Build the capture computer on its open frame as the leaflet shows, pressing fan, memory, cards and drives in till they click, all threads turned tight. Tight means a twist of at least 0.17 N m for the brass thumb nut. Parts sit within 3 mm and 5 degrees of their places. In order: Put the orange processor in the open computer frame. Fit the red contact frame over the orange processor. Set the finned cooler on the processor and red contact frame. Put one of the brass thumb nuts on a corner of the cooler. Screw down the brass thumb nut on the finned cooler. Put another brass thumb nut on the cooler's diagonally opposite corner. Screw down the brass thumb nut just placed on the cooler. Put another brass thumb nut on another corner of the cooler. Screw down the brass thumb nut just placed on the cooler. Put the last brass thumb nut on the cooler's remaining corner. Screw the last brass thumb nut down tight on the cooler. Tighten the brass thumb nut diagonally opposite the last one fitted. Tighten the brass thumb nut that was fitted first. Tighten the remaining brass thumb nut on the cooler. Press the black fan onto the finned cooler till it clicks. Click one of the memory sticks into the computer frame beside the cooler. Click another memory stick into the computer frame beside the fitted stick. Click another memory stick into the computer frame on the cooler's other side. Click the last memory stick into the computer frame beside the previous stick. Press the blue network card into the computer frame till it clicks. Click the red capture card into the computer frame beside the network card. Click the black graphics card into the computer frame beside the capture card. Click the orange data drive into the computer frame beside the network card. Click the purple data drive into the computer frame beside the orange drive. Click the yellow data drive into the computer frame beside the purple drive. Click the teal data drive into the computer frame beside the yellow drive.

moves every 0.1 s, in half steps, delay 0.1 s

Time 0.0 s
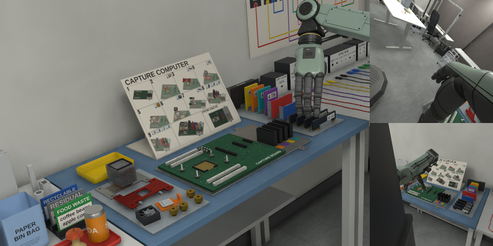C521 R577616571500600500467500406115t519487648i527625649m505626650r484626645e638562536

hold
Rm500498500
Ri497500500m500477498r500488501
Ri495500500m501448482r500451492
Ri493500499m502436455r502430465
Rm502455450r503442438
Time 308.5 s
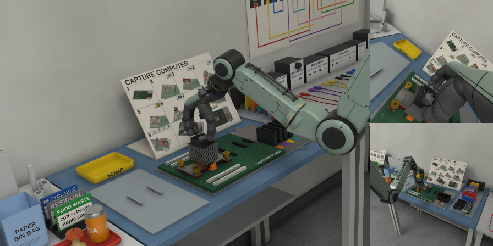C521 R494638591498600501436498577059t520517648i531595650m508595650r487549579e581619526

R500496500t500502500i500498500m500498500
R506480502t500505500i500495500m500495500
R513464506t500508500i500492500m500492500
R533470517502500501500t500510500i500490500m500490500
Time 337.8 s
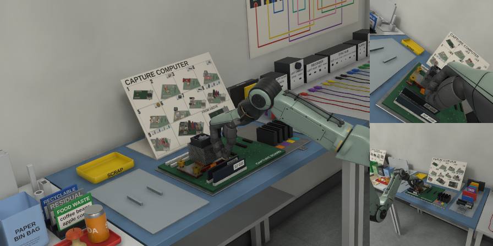C521 R510648575489599513436483575000t519549648i530564650m508563650r487549577e607628506

R560500563t500494500i500505500
R568500572m500502500
R571500574
R572502576
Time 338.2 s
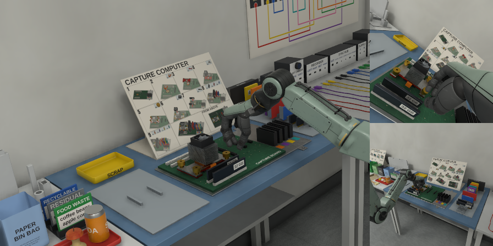C521 R522647588489599512436483575013t519540648i531573650m508572650r487549580e609629507

R572502576503502500500
R571500574
R571500574
R571502574
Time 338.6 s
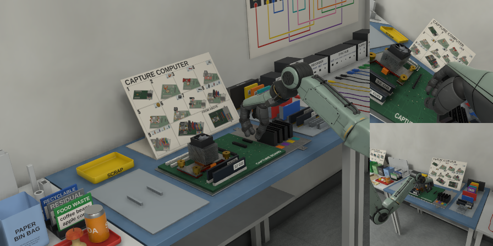C521 R538647605488598513436483575014t519540648i531573650m508573650r487549580e610628511

R571502574
R571500574502502501500
R571500574
R571502574
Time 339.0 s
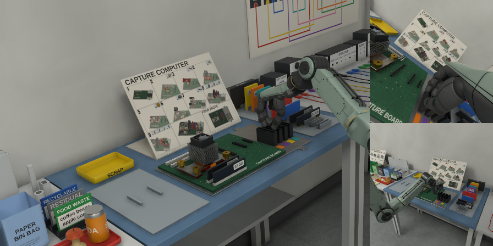C521 R554647622488598514437482575014t519540648i531573650m508573650r487549580e610627519

R571500574
R571500574
R571500574
R571500574
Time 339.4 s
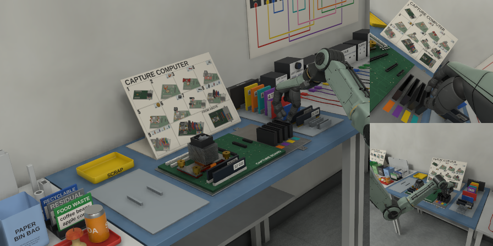C521 R570647638488598514437482575014t519540648i531573650m508573650r487549580e612624531

R571500574503502500500
R569500573
R563500565
R555502556
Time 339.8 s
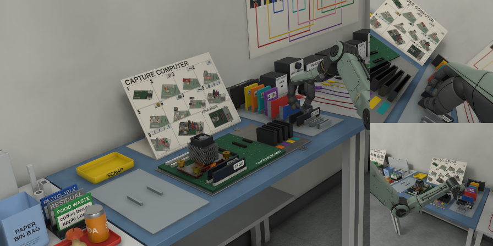C521 R585648655488598514437481576014t519540648i531573650m508573650r487549580e616619544

R536512538
R519518521
R509514508
hold
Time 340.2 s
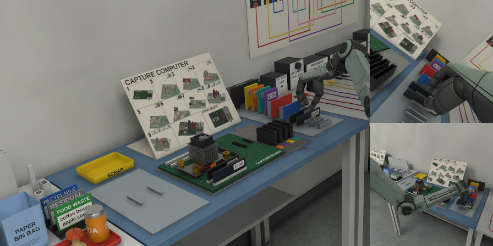C521 R594650664488598514437481576014t519540648i531573650m508573650r487549580e620615552

hold
hold
R496518502502500501500
R495534503
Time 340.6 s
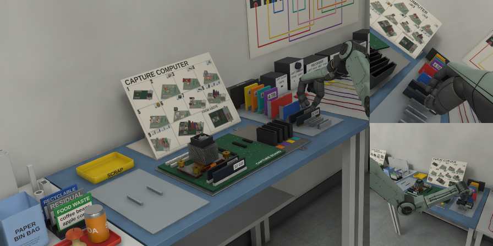C521 R595651664488598515438481576014t519540648i531573650m508573650r487549580e620615552

R496536502
R500526500
R501516498
hold
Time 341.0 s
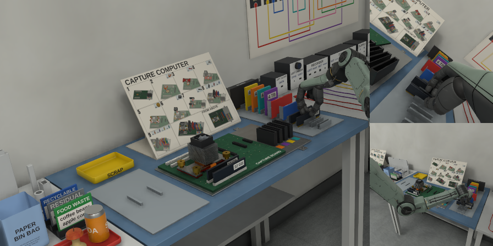C521 R594658665487598515438480576014t519540648i531573650m508573650r487549580e619616551

hold
Rt500501500i500498500m500499500
Rt500505500i500494500m500495500
hold
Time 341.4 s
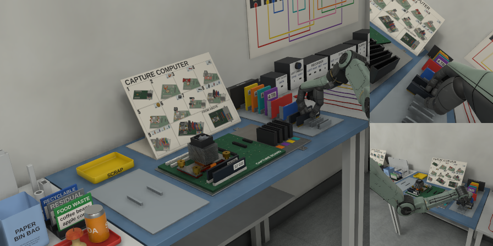C521 R594658665487598515438480576013t519540648i531572650m508572650r487549580e619616551

Rt500504500i500494500m500495500
Rt500499500i500494500m500495500
Rt500501500i500498500m500499500
Rt501507498i499497498m500499499r500500498
